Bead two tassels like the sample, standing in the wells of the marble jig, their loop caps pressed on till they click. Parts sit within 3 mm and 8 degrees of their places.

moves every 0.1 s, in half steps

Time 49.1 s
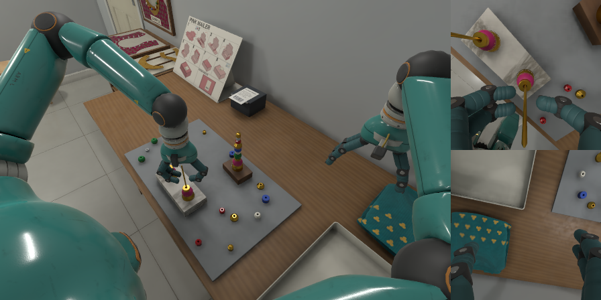C545 R576609334500600501419499559126t500425646i512574647m488574647e555573266 L468633349500600499599500489025t500521630i512480631m488480631e405549382

L500396500e469456480
L497396506
L489416517
L468458550
L450500582
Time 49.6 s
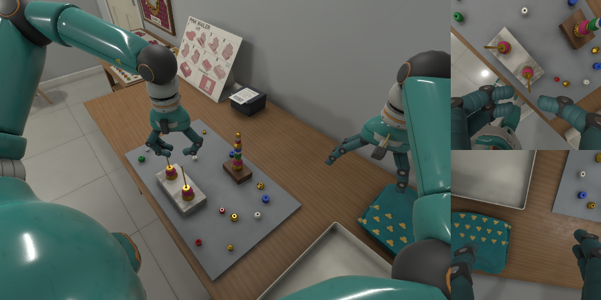C545 R576609334500600501419499559126t500425646i512574647m488574647e555573266 L464611354500600499599500489027t500523630i512478631m488478631e395542380

L438530601e421532531
L436544606501500501500e419536526
L436552606e423540522
L434556605
L435556604
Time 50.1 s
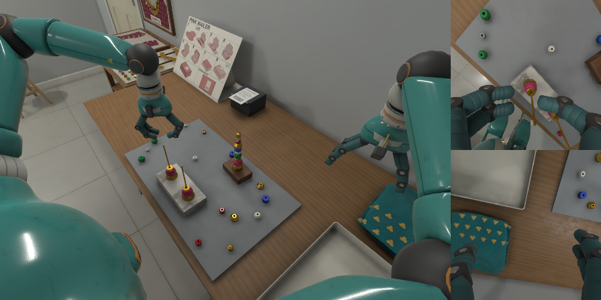C545 R576609334500600501419499559126t500425646i512574647m488574647e555573266 L448622381500600499599500489027t500523630i512478631m488478631e374552386

L437560602
L438564601
L439566596e459532503
L442570590e470528503
L450570582
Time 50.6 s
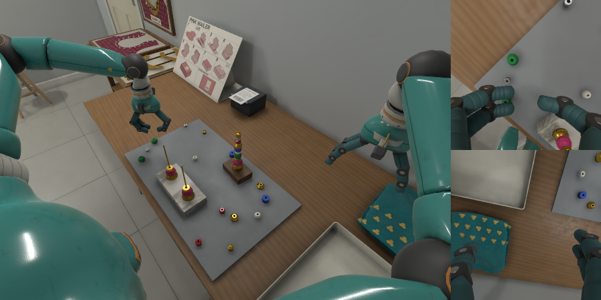C545 R576609334500600501419499559126t500425646i512574647m488574647e555573266 L431639408500600499599500489027t500523630i512478631m488478631e361563388

L466562555
L483544528
L495524509
hold
L500500500
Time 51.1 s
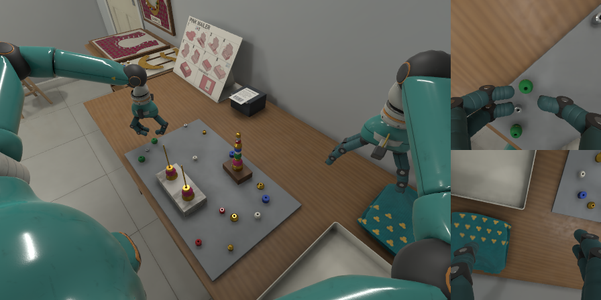C545 R576609334500600501419499559126t500425646i512574647m488574647e555573266 L426649416500600500599500489027t500523630i512478631m488478631e360567390

hold
L500502500
L501514501
L503530500
L501546499
L500554500t500495500i500505500m500505500
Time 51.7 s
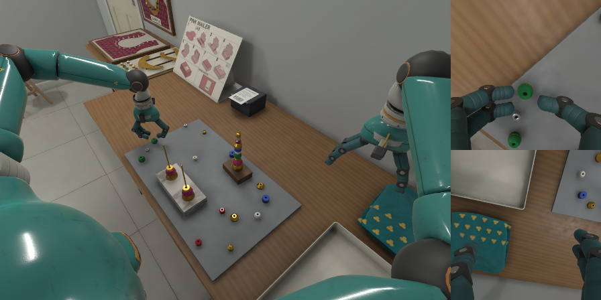C545 R576609334500600501419499559126t500425646i512574647m488574647e555573266 L426654416500600500599500489027t500523630i512478631m488478631e362569391

L500546500t500494500
L500528500i500506500m500505500
L500512500t500497500i500506500m500506500
Lt500502500i500505500
Li500501499m500500499
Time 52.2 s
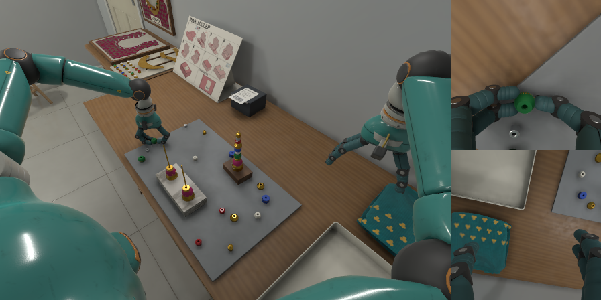C545 R576609334500600501419499559126t500425646i512574647m488574647e555573266 L426661416500600500599500490016t500518630i512485631m488485631e363572392

Lt500499499i500501499m500501499
Lt500498499m500500499
Lt500497499i500502500m500502500
hold
hold
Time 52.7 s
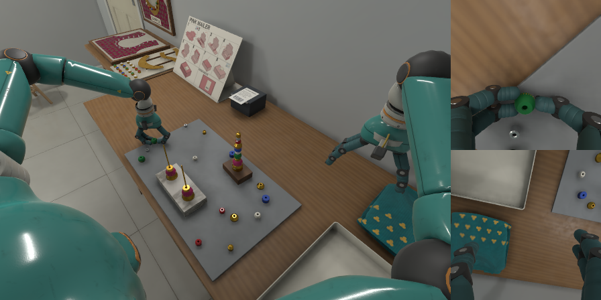C545 R576609334500600501419499559126t500425646i512574647m488574647e555573266 L426662416500600500599500490016t500518628i512485630m488485630e363572392

L503492497
L505476491e503486497
L517452469e501474493
L529434445e502470491
L539424427e507464490
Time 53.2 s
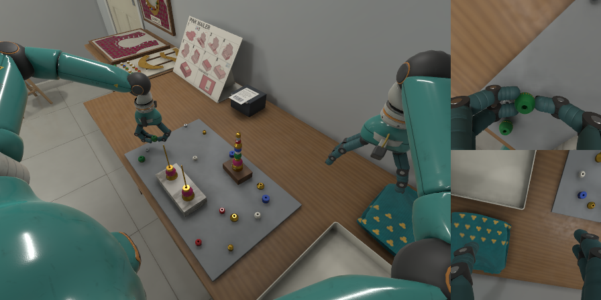C545 R576609334500600501419499559126t500425646i512574647m488574647e555573266 L431651408500600500599500490016t500518628i512485631m488485631e363567390

L546416420
L548414414
L547416413
L548416411
L547416413
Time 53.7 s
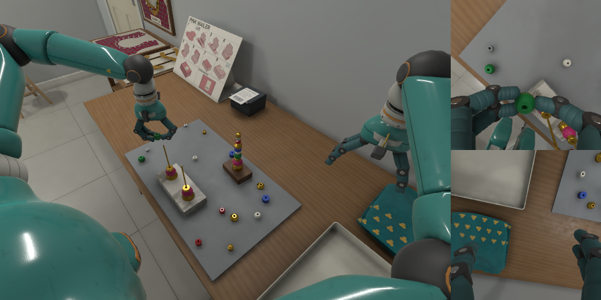C545 R576609334500600501419499559126t500425646i512574647m488574647e555573266 L442630387500600500599500489016t500518628i512485631m488485631e369557388

L547418416e546450482
L543426423
L531444442
L520464464
L511482483
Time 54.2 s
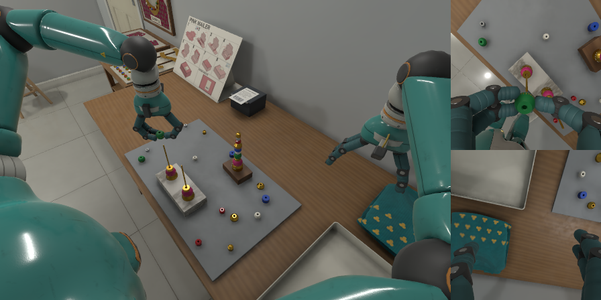C545 R576609334500600501419499559126t500425646i512574647m488574647e555573266 L452613369500600500599500489016t500518628i512485631m488485631e379547384

L504496496500500500500
hold
hold
L500500500
Lt500498500i500503499m500503499
L500508500
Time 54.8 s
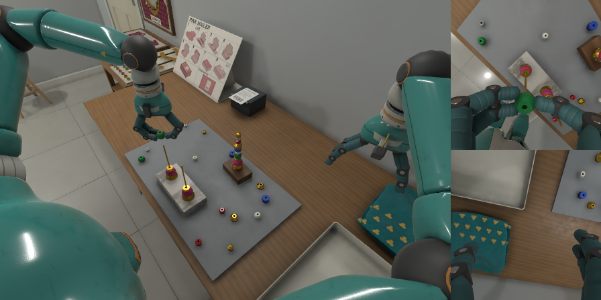C545 R576609334500600501419499559126t500425646i512574647m488574647e555573266 L452612369500600500599500489016t500518629i512485631m488485631e379547384

L500522500
L500532500
L499532499
L499530499
L500532500
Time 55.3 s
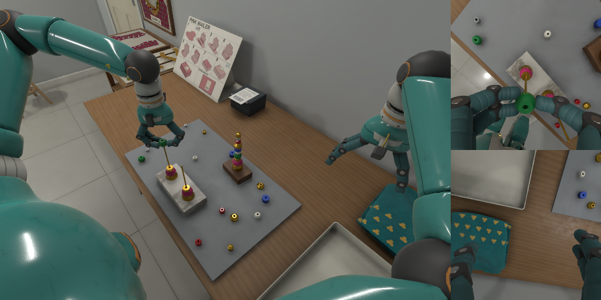C545 R576609334500600501419499559126t500425646i512574647m488574647e555573266 L452620369500600500599500489016t500518629i512486631m488486630e380549385

L500548500e509510505
L500570500e513516509
L500576500
L500562500
L500538500t500498500i500501500m500501500
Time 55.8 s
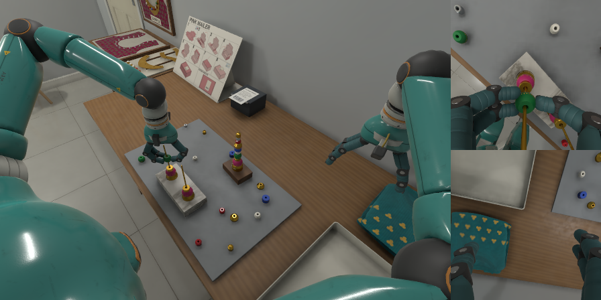C545 R576609334500600501419499559126t500425646i512574647m488574647e555573266 L452637369500600500599500489016t500518629i512486631m488486630e384554388

Lt500500499i500501500m500501500
Lt500502500i500498500m500498500
Lt500503500i500497500m500497500
Lt500504500i500496500m500496500
Lt500504500i500494500m500495500
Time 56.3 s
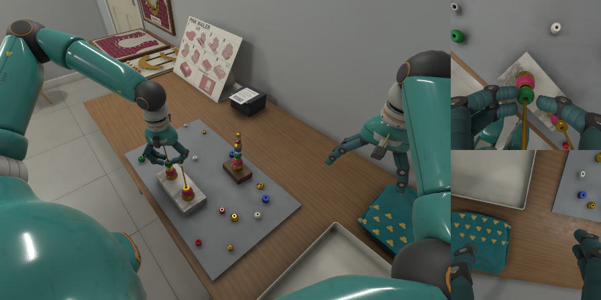C545 R576609334500600501419499559126t500425646i512574647m488574647e555573266 L452638369500600500599500489021t500521630i512483631m488483631e384555388

Lt500502500m500496500
hold
hold
L500488500t500499500
L500472500
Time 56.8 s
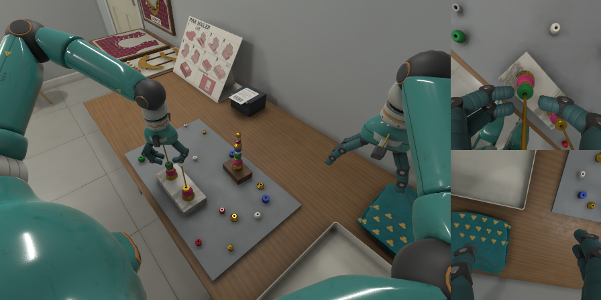C545 R576609334500600501419499559126t500425646i512574647m488574647e555573266 L452636368500600500599500489027t500523629i512478631m488479631e384555388

L500442500
L500410500e479464481
L497400503
L493412505
L474456520
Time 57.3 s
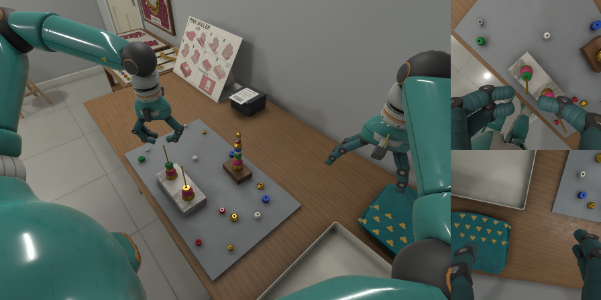C545 R576609334500600501419499559126t500425646i512574647m488574647e555573266 L451614369500600500599500489027t500523629i512478631m488479631e379547384

L448506539
L425546553
L415564561e414542503
L415574561e416542497
L421580557500500500500
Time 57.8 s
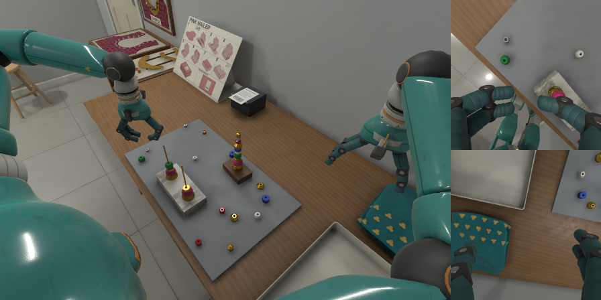C545 R576609334500600501419499559126t500425646i512574647m488574647e555573266 L431628384500600500599500489027t500523629i512478631m488479631e359556385

L430588550
L442594539
L463584526
L482560514
L493534505
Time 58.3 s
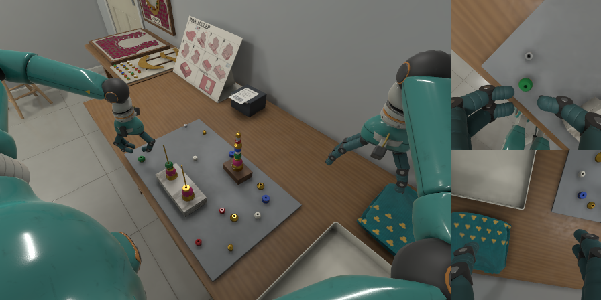C545 R576609334500600501419499559126t500425646i512574647m488574647e555573266 L420649392500600500599500489027t500523629i512478631m488479631e349566385

hold
L501502499
hold
hold
hold
L500514500
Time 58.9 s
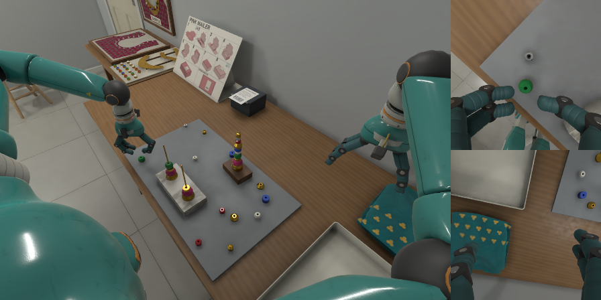C545 R576609334500600501419499559126t500425646i512574647m488574647e555573266 L420649392500600500599500490027t500523629i512478631m488479631e350566385

L501530501e513500506
L501548501
L500554500t500496500i500505500m500505500
L499546499t500495500
L500526500i500505500m500505500
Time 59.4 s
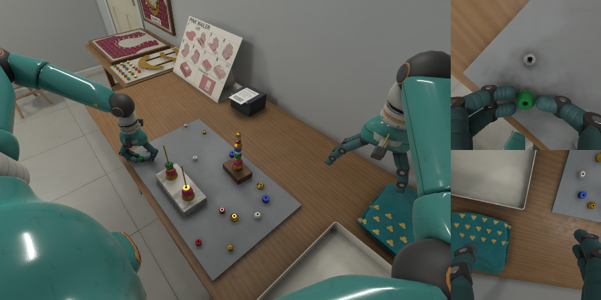C545 R576609334500600501419499559126t500425646i512574647m488574647e555573266 L420661392500600500599500490021t500520629i512481631m488482631e353569388

L500512500t500497500i500505500m500505500
Lt500502500i500501500m500501500
Lt500500499i500501499m500501499
Lt500499499i500501499m500501499
Li500502500m500502500
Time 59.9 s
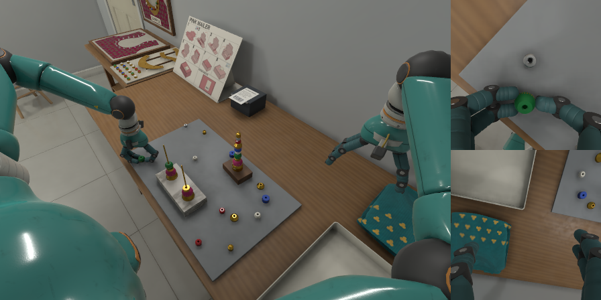C545 R576609334500600501419499559126t500425646i512574647m488574647e555573266 L420662392500600500599500490018t500519628i512484630m488484630e354569388

Lt500498500
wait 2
L500488500
L500466500
L504430498
L510402492
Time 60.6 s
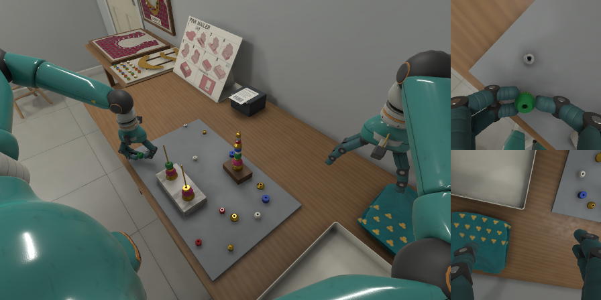C545 R576609334500600501419499559126t500425646i512574647m488574647e555573266 L420654392500600500599500490018t500519629i512484631m488484631e351567386

L520384483e494462483
L533376473
L550382457
L564396442
L577418430e579446502
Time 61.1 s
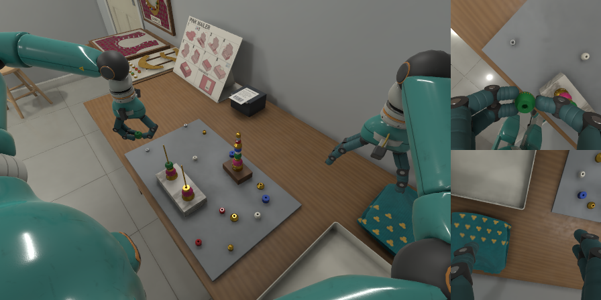C545 R576609334500600501419499559126t500425646i512574647m488574647e555573266 L431623382500600500599500489018t500519629i512484631m488484631e356557384

L591438421e596442498
L599460415e610448495
L602476409t500497499i500503499m500503499e620458490
L599488409e619464482
L594492415e612472475
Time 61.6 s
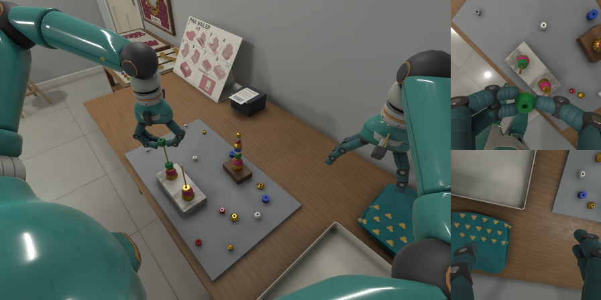C545 R576609334500600501419499559126t500425646i512574647m488574647e555573266 L456613359499600500599501489017t500519629i512484631m488485631e386544382

L572496436e584482476
L546496458
L522498482
hold
hold
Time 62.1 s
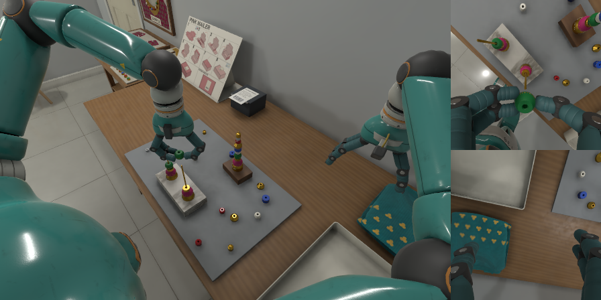C545 R576609334500600501419499559126t500425646i512574647m488574647e555573266 L468612349500600500599500489017t500519629i512484631m488485631e400541378

hold
L499516499
L500532497
L500536497
L499530499
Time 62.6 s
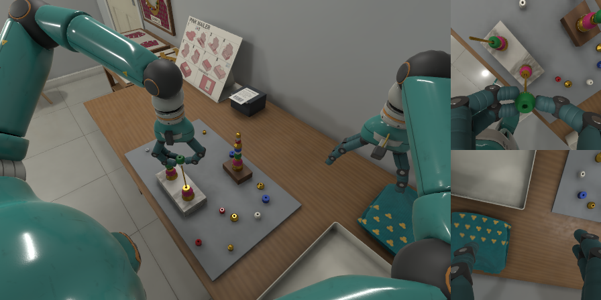C545 R576609334500600501419499559126t500425646i512574647m488574647e555573266 L467617349500600500599500489017t500519629i512484631m488485631e401543379

L499530499
L500538500
L500560500
L500578500e522524509
L500572500
